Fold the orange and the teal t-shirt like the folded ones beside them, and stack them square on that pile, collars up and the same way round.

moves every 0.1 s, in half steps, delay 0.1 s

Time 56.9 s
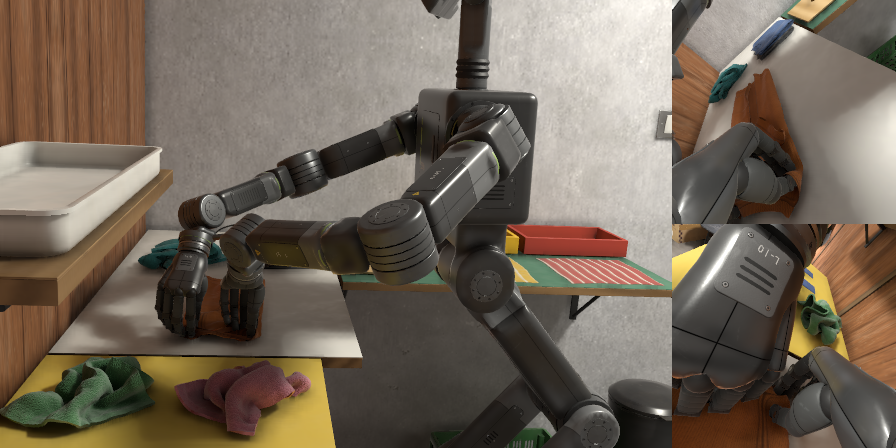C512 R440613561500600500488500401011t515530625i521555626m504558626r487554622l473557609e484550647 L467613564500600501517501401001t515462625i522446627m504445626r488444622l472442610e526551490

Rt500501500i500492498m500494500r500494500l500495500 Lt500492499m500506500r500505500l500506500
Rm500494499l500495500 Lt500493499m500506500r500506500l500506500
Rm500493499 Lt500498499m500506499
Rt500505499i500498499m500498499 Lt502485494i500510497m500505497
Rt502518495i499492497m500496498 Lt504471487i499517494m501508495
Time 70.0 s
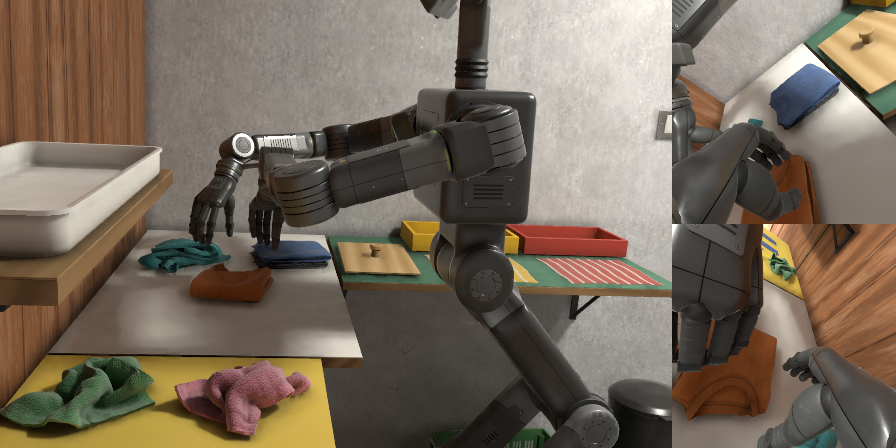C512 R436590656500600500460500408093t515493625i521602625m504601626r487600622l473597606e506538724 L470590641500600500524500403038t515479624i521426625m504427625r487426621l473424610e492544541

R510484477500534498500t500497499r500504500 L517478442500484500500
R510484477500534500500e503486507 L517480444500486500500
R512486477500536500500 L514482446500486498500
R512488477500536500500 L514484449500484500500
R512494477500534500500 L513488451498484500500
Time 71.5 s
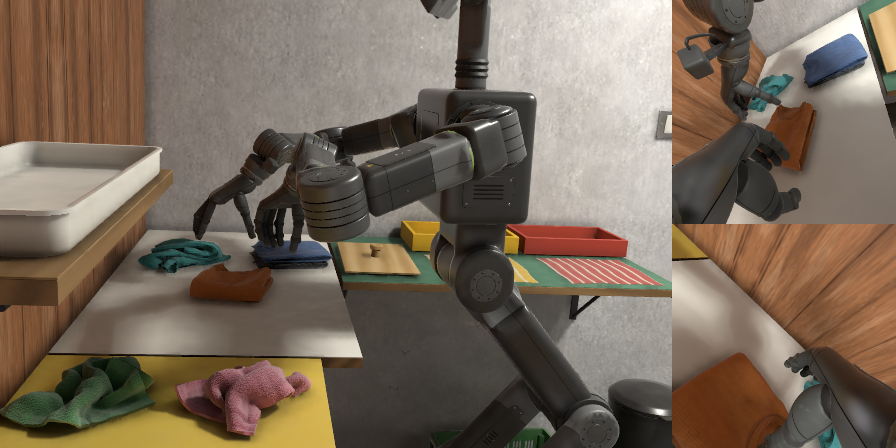C512 R443586640500600500402500479096t515487623i521606624m504607625r487607622l472601604e500541717 L479581605500600500564500423038t515479624i521426625m504427625r487426621l473424610e504542508

R512504474500534500500 L509496467500482500500
R512508472500534500500 L509496469500482500500
R512508472500536500500 L507494469500482500500
R512510474500536500500 L506496471500482500500
R512512474502534500500 L506496475500480500500
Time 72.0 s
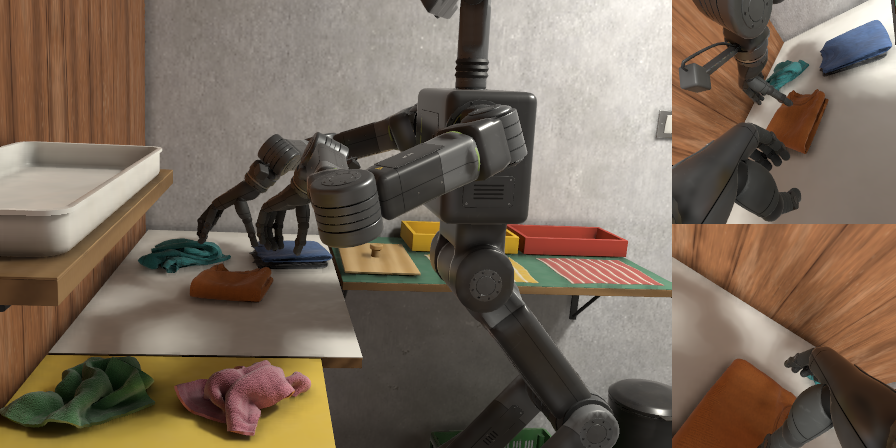C512 R445588633500600499401500510096t515487623i521606624m504607625r487607622l472601604e494545707 L481581597500600500575500434038t515479624i521426625m504427625r487426621l473424610e509542502

R512514472502534500500 L506498477498480500500
R512514474500534500500 L503498478498482500500
R509508483500522500500 L504498486500490500500
L503498496500496500500
hold
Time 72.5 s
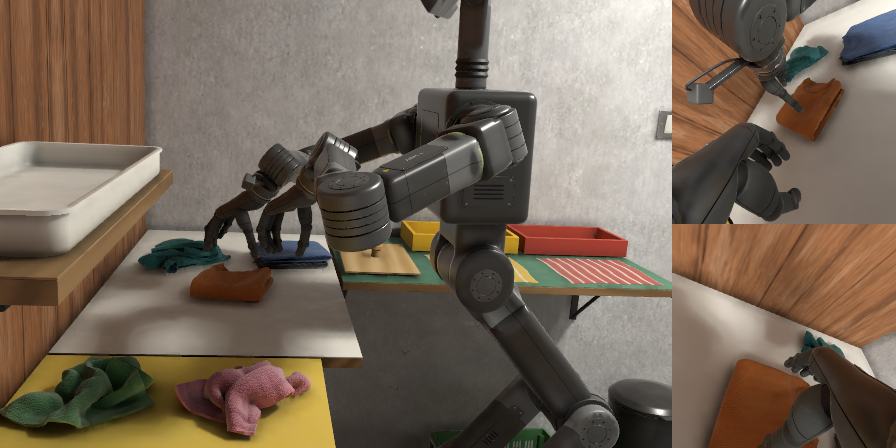C512 R448592627500600500407500538096t515487623i521606624m504607625r487607622l472601604e489551694 L482580591500600500584500446038t515479624i521426625m504427625r487426621l473424610e511543500

L502498502
hold
R502498500
hold
R502500502
Re497494504
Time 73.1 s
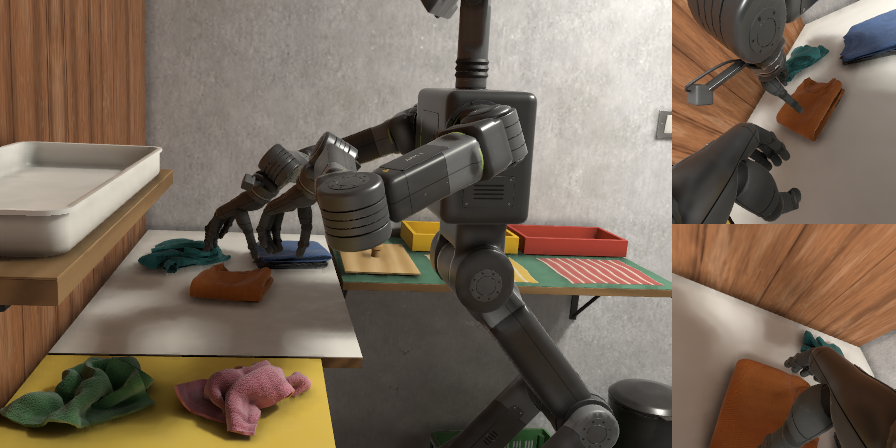C512 R448592627500600500407500538096t515487623i521606624m504607625r487607622l472601604e489551694 L482580591500600500585500447038t515479624i521426625m504427625r487426621l473424610e511543500

Le498492498
hold
hold
hold
R503516509
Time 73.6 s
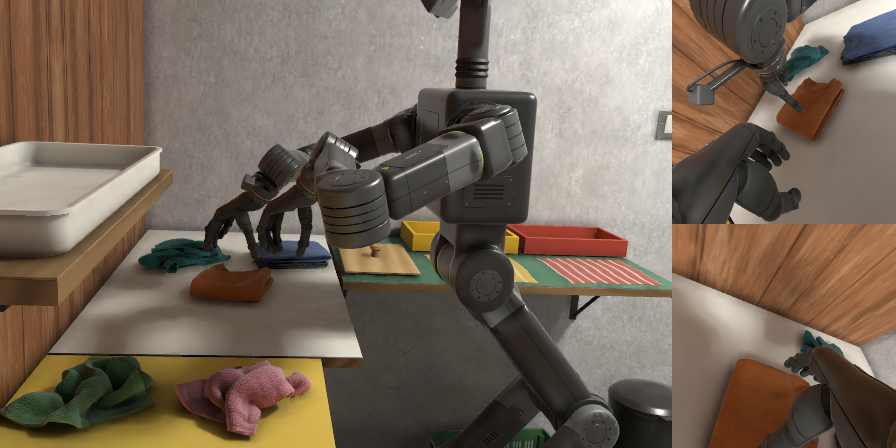C512 R448592627500600500407500538096t515487623i521606624m504607625r487607622l472601604e489550695 L482580591500600500585500447038t515479624i521426625m504427625r487426621l473424610e511542500

R502534516
R501542518
R500538516
R500536514
R500532512
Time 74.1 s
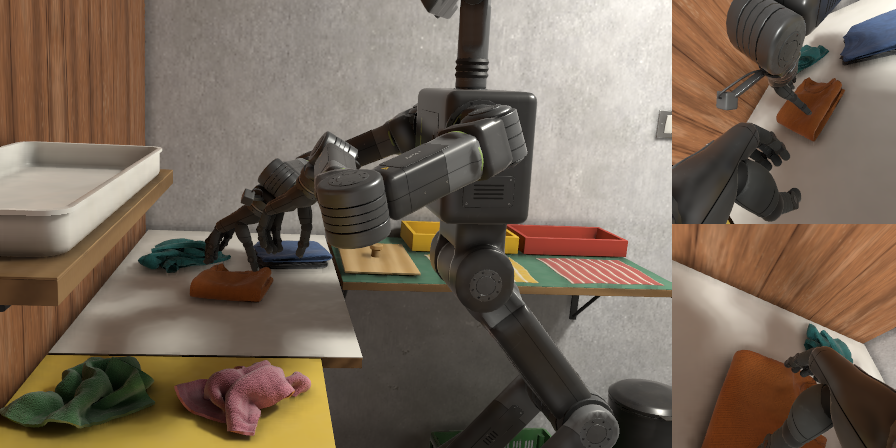C512 R448601630500600500407500538096t515487623i521606624m504607625r487607622l472601604e492553697 L482580591500600500585500447038t515479624i521426625m504427625r487426621l473424610e511542500

R500530510
R501524506
R502522502
R502518500
R502516498
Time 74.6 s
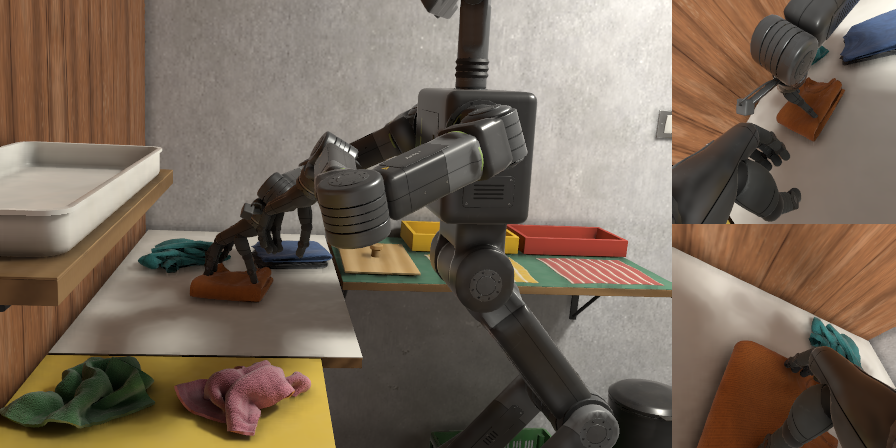C512 R447608632500600500407500538096t515487623i521606624m504607625r487607622l472601604e494556699 L482580591500600500585500447038t515479624i521426625m504427625r487426621l473424610e511542500

R502514500
R502514500
R502512500
R502510500e498498500
R502508500m500499500
